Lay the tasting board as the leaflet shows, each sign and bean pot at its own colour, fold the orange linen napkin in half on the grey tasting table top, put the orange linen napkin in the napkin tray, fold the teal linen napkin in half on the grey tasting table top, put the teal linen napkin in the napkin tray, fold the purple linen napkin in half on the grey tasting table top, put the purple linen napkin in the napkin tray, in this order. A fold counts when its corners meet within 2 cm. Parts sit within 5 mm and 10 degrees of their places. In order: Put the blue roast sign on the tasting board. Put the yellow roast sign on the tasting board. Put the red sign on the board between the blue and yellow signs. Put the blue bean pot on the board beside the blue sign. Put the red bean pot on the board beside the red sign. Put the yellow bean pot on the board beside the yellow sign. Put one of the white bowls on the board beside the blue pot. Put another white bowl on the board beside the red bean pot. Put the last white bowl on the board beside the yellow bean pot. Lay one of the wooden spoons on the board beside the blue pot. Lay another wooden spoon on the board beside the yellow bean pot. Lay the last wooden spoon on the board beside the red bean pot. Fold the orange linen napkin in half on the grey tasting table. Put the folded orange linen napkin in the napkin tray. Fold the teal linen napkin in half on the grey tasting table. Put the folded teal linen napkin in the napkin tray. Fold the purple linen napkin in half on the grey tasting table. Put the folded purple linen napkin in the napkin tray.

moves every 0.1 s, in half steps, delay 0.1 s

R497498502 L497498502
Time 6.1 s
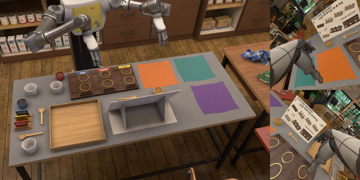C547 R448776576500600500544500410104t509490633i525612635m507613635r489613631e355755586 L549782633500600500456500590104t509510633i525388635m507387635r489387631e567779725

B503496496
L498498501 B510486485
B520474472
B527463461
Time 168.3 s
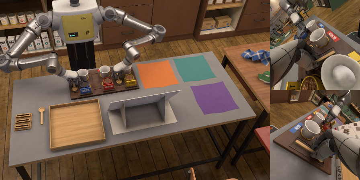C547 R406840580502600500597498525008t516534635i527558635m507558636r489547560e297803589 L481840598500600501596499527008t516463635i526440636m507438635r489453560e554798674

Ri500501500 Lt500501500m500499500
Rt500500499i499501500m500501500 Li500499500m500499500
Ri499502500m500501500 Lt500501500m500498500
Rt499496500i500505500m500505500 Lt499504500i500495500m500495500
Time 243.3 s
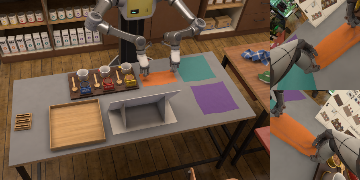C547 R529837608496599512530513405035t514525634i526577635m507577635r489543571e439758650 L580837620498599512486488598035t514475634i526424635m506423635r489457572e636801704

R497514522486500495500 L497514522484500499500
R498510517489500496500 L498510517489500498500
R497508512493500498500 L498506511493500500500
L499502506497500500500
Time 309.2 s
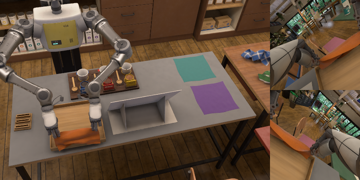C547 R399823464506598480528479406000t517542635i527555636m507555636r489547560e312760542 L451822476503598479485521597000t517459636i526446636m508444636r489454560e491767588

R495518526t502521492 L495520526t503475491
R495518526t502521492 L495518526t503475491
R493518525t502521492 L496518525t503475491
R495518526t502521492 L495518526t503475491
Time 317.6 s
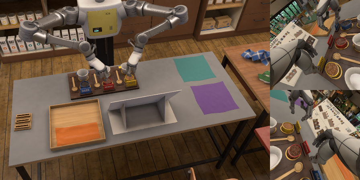C547 R459814574501600499581498441044t514521634i526581636m507581635r489544571e348742596 L508814587500600498544502590044t514480634i525419636m507419635r489457571e588749660

B481573499
B481574500
B480574500
B480575499
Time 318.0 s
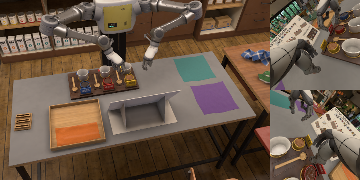C547 R483814588501600499581498441044t514521634i526581636m507581635r489544571e375742612 L532814601500600498544502590044t514480634i525419636m507419635r489457571e615749676

B480574499
B481573500
B481573500
B481572500
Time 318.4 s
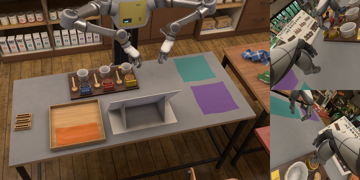C547 R515814606501600499581498441044t514521634i526581636m507581635r489544571e403742628 L564814619500600498544502590044t514480634i525419636m507419635r489457571e643749692

B481570499
B482568500
B482566500
B483564500
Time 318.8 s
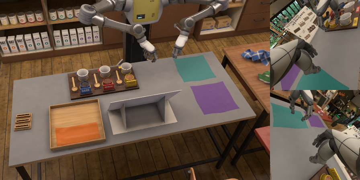C547 R541814622501600499581498441044t514521634i526581636m507581635r489544571e430742644 L590814634499600498544502590044t514480634i525419636m507419635r489457571e670749707

B484561499
B485558499
B486554500
B486551500
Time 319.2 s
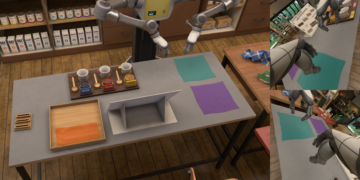C547 R564814635501600499581498441044t514521634i526581636m507581635r489544571e453742658 L613814647499600498544502590044t514480634i525419636m507419635r489457571e694749720

B487548500
B489544500
B490539500
B491535499
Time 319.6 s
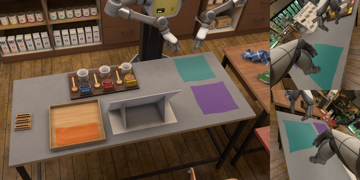C547 R580814644501600499581498441044t514521634i526581636m507581635r489544571e472742668 L629814656499600498544502590044t514480634i525419636m507419635r489457571e712749731

B492530499
B493525500
B494521500
B496517500
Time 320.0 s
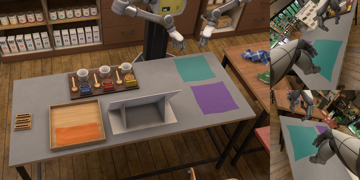C547 R591814650501600499581498441044t514521634i526581636m507581635r489544571e484742675 L641814663499600498544502590044t514480634i525419636m507419635r489457571e724749737

B497511500
B498506500
hold
hold
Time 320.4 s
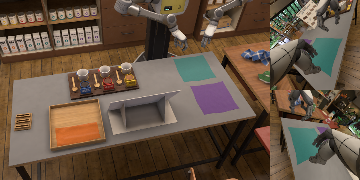C547 R596814653501600499581498441044t514521634i526581636m507581635r489544571e488742678 L645814665499600498544502590044t514480634i525419636m507419635r489457571e729749740

hold
hold
hold
Rt498486500i501496501m500496501
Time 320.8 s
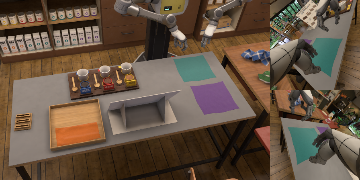C547 R596814653501600499581498441044t514521634i526581636m507581635r489544571e488742678 L645814665500600498544502590044t514480634i525419636m507419635r489457571e729749740

Rt498485500
Rt498487499m500496501
Rt499493499i500496500m500496501
Rm500496501
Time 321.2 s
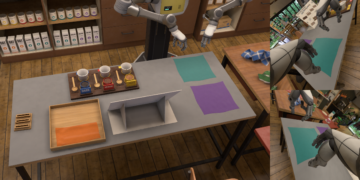C547 R596814653501600499581498441055t511505634i527577636m507577637r489544571e488742678 L645814665500600498544502590044t514480634i525419636m507419635r489457571e729749740

Ri500497500m500496500
Ri500497500m500495499
Ri500497500m500495499
Ri499497500m500495499
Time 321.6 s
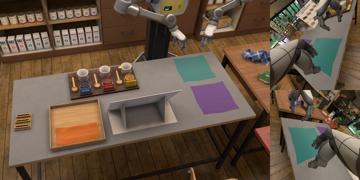C547 R596814653501600499581498441052t511503634i527573636m507571637r489544571e488742678 L645814665500600498544502590044t514480634i525419636m507419635r489457571e729749740

Ri499496500m500495499
Ri499496500m499495499
Ri500495499
Ri499494499m500498500 Lt499507500i500506500m500505500
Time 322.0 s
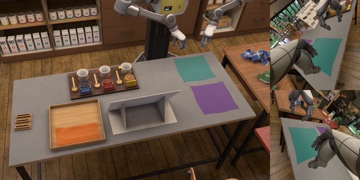C547 R596814653501600499581498441047t511503634i525568636m506564635r489544571e488742678 L645814665500600498544502590044t514480634i525419636m507419635r489457571e729749740

Lt498515500i502504501m500504501
Li501504501m500504501
Lt498510500i500504501m500504501
hold
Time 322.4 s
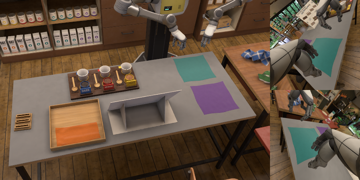C547 R596814653501600499581498441044t511503634i525563636m507563635r489544571e488742678 L645814665500600498544502590053t511493634i527424637m507424636r489457571e729749740

Li500505500m500504501
Li499506499m500505500
Li499506499m500505500
Li499506499m500506499
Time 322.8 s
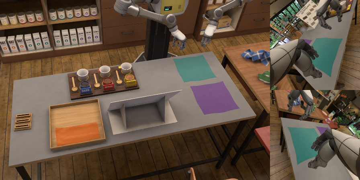C547 R596814653501600499581498441043t511503634i525562636m507563635r489544571e488742678 L645814665500600498544502590051t511497634i526430637m507429637r489457571e729749740

Li499505499m500506498
hold
hold
R500506503 L500506503i500501500
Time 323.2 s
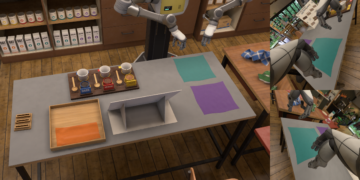C547 R596814653501600499581498441043t511503634i525562636m507563635r489544571e488742678 L645814665500600498544502590044t511497634i525437636m507436635r489457571e729749740

R500518503500502500500 L500518503
R502532503 L501532502
R502542503500504500500 L502542503
R502550503 L502550503500498500500
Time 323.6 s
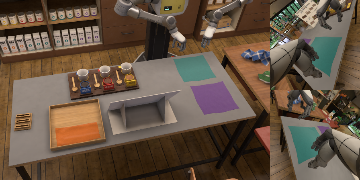C547 R596819653501600499580498440043t511503634i525562636m507563635r489544571e489745677 L645819665500600498544502590043t511497634i525437636m507437635r489457571e729752740

R504552505500504500500 L502554503
R502554506500504500500 L502554503
R502554506499504498500 L502554503
R504554505499504498500e507544490 L502554503
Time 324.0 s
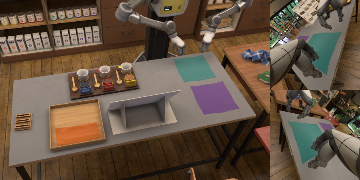C547 R597831654501600499578499438043t511503634i525562636m507563635r489544571e490755674 L646831666500600498543502590043t511497634i525437636m507437635r489457571e730761739

R502552503500504500500 L502552503500498500500e498536494
R502544503 L502544503
R501534504500502500500 L502534503
R500522503 L500522503
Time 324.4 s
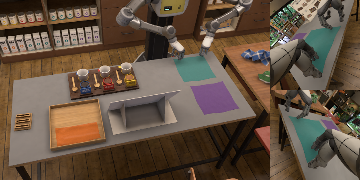C547 R597841654501600499577499436043t511503634i525562636m507563635r489544571e492763672 L647841666500600499543501590043t511497634i525437636m507437635r489457571e729768738

R500514503 L500514503
R500510503 L500510503
R500510503 L498510501
R498508501 L500508500
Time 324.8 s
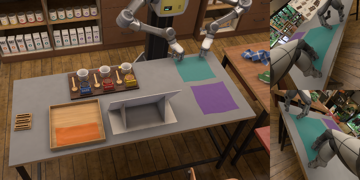C547 R597845654501600499576499435043t511503634i525562636m507563635r489544571e492767672 L647845666500600498543502590043t511497634i525437636m507437635r489457571e729772738

R498508501 L501508502
L500504503
hold
hold
Rt503520500
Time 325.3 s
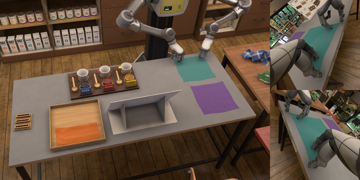C547 R597846654501600499576498436043t511503634i524562635m507563635r489544571e492768672 L647846666500600498543502590043t511497634i525437636m507437635r489457571e729773738

Rt504524502
Rt503522501
Rt503519500
R500504500t504524498
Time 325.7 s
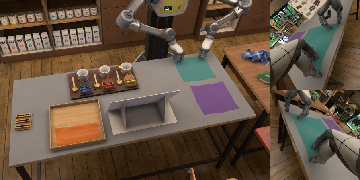C547 R597846654501600499576498435027t513519635i524562635m507563635r489544571e492768672 L647846666500600498543502590043t511497634i525437636m507437635r489457571e729773738

Rt505528495
Rt506530492
Rt505526491
Rt500502499
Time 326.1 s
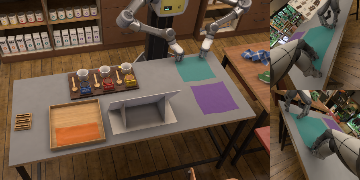C547 R597846654501600499576499436000t518547632i524561635m507562635r489544571e493768672 L647846666499600498543502590043t511497634i525438636m507437635r489457571e729773738

Rt499493501
Rt498490502
hold
Rt499495501
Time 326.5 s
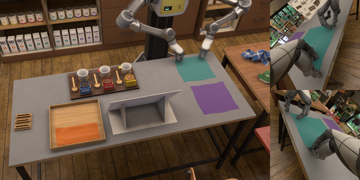C547 R598846654501600499576498436003t517542633i524561635m507562635r489544571e492768672 L647846666499600498543502590043t511497634i525438636m507437635r489457571e729773738

Rt499496501 Lt501497499
Rt499494501 Lt503481500
Rt498492502 Lt504475501
Rt498490502 Lt503479501
Rt498490502 Lt504478499
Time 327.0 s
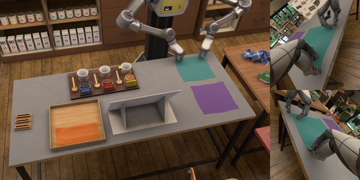C547 R598846654501600499576498436007t517538634i524561635m507562635r489544571e492768672 L647846666500600498543502590031t513485635i525437636m507437635r489457571e729773738

Rt498490502 Lt504474497
Rt498492502 Lt505472495
Rt499493502 L497504500498500501500t505473492
Rt499495502 L498502501t502489496
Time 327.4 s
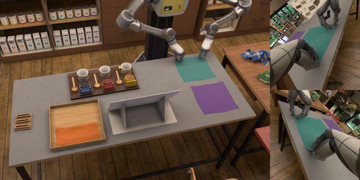C547 R598846654501600499576498436011t516536635i524562635m507563635r489544571e493768672 L647846666500600499543501590004t517458633i525438635m507437635r489457571e729773738

Rt499496501 Lt499507502
Rt499496500 Lt498512503
Rt500497499 Lt498511503
Lt499507501
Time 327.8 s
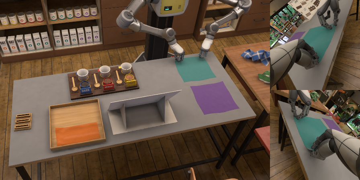C547 R598846654501600499576499436010t516537635i524562635m507563635r489544571e493768672 L647846666499600498543502590002t518456633i524438635m507437635r489457571e729774738

Rt500497499 Lt499504501
Rt500498500 Lt499505501
Rt500500501 Lt499506502
Rt500502501 Lt498508502
Rt501504501 L500498503t498509502
Rt501505500 L500496503498500501500t498510502
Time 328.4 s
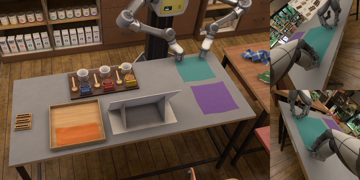C547 R598846654501600499576498436011t516535634i525562635m507563635r489544571e492768672 L646846666499600498543502590008t516462634i525438635m507437635r489457571e729773738

Rt501506500 L501494502
Rt501506499 L501492502t500501500
Rt501506498 Lt501495499
Rt501506496 Lt501493499
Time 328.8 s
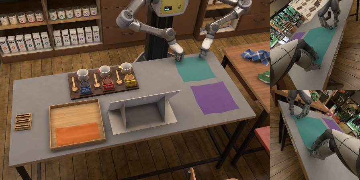C547 R597846654501600499576499436009t516537635i525562635m507563635r489544571e492768672 L646845666499600497543503590017t515471636i525438636m507437635r489457571e730773739

Rt501505495 Lt501495499
hold
Rt499496501
Rt499495503 Lt500503500
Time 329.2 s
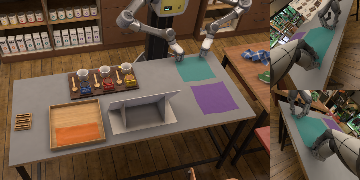C547 R598846654501600499576499436003t517542631i524561635m507562635r489544571e492768672 L647845666499600497543503590010t516464635i525438636m507437635r489457571e730773739

Rt499496503 Lt497517500
Lt496525500
Rt500499501 Lt496527499
Rt500498501 Lt497518499
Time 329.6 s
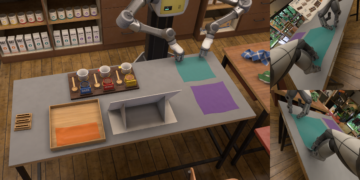C547 R598846654501600499576498436007t516538634i524561635m507562635r489544571e492768672 L647845666499600497543503590025t514479635i525438636m507437635r489457571e730773739

Rt499497502
Rt499496502
Rt499495502
Rt499494501
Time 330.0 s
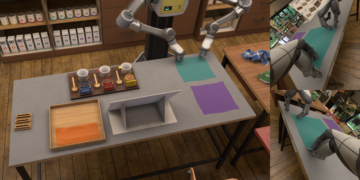C547 R598846654501600499576499436008t516538635i524562635m507563635r489544571e492768672 L647845666499600497543503590043t511497634i525438636m507437635r489457571e730773739

Rt499494500
Rt499493499
Rt499493499
hold
Rt500498500
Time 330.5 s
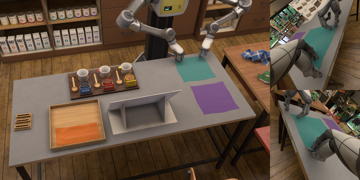C547 R598846654501600499576498436012t516534634i524562635m507563635r489544571e492768672 L647845666499600497543503590043t511497634i525438636m507437635r489457571e730773739

Rt500503501 L498502501
Rt501505501 L498504501
Rt502510500 L498506501
Rt502513499 L500506500
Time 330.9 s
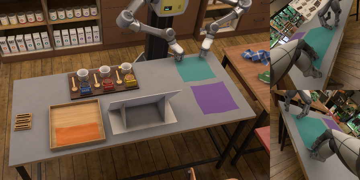C547 R597846654501600499576498436014t516533635i525562635m507563635r489544571e492768672 L646845666499600497543503590043t511497634i525438636m507437635r489457571e730774739

Rt503515498 L501504502
Rt503517496 L501502502
Rt503513495 Lt500501499
Rt501503496 Lt500503499
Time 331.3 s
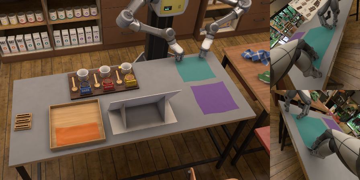C547 R597846654501600499576499436002t517544634i525562635m507563635r489544571e492768672 L646846666499600497543503590043t511497634i525438636m507437635r489457571e730774739

Rt499494500
Rt498492502 Lt500501500
Rt499492502 Lt500498501
Rt499496501
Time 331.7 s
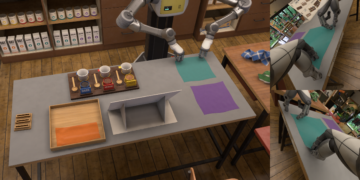C547 R597846654501600499576498436004t517542633i524561635m507562635r489544571e492768672 L646846666498600497543503590046t510499633i525438635m507437635r489457571e730774739

Rt499496501
Rt499494502 Lt502489500
Rt499493502 Lt503480500
Rt498491502
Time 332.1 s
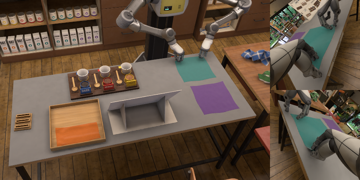C547 R598846654501600499576498436007t517539634i524561635m507562635r489544571e492768672 L646846666498600497543503590041t511494634i525437636m507437635r489457571e730774739

Rt498490502
Rt498489502
hold
hold
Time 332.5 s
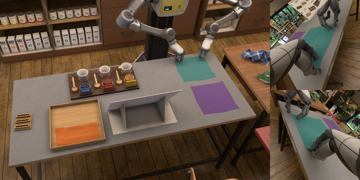C547 R598846654501600499576498436010t516536635i524562635m507563635r489544571e493768672 L647846666499600498543502590032t513485634i525437636m507437635r489457571e730774739

R497504502t498492502
Rt499493501
Rt499494501
Rt499495500
Rt499496500
Rt500497500
Rt500498501
Rt500500501 L497498500
Rt500501501 L497494500
Rt500501501 L498490501
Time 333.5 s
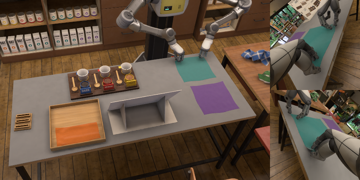C547 R598846654501600499576498436010t516536634i525562636m507563635r489544571e492768672 L647846666499600498543502590028t513482634i525437636m507437635r489457571e730774738

Rt500501500 L500488503
hold
Rt500500499
Rt500500499 L500498500
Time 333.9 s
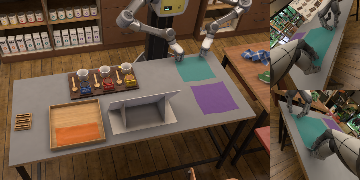C547 R597846654501600499576499436009t516537635i525562636m507563635r489544571e492768672 L646844666499600497543503590025t514479634i525437636m507437635r489457571e730773739

Rt500499499
hold
Lt498509500i500496500m500496500
Rt500501500 Lt498513500
Rt500502501
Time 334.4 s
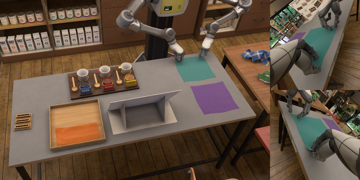C547 R598846654501600499576498436010t516536634i524562635m507562635r489544571e492768672 L647844666499600497543503590032t513483634i525435636m507435635r489457571e730773739

Rt500503501
Rt500503501
Lt500501500
hold
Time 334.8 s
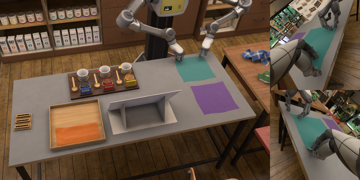C547 R597846654501600499576499436008t516538635i524562635m507563635r489544571e492768672 L647844666499600497543503590042t512491634i525433636m507433635r489457571e730773739

Rt500500499
Rt500498499
Rt500496498
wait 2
Rt500501500
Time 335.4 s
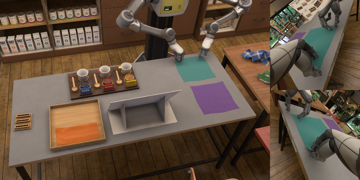C547 R598846654501600499576499436010t516536634i524562635m507562635r489544571e493768672 L647844666499600497543503590042t512492634i525433636m507433635r489457571e730773739

Rt500502501
Rt500502501 L498500501498504501500
Rt500502501 L498500501498506501500
Rt500503501 L498498501500510500500
L497496502500516500500
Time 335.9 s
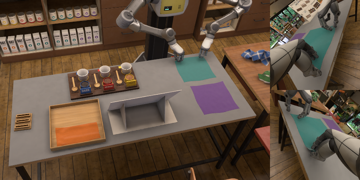C547 R598846654501600499576498436010t516536634i524562635m507562635r489544571e492768672 L646844666498600497545504589042t512492634i525433636m507433635r489457571e730773739

Rt501503500 L495498504500522500500
L494498502500526500500
Rt501503499 L494498502502530499500
Rt501502498 L494496502500532500500e488456484
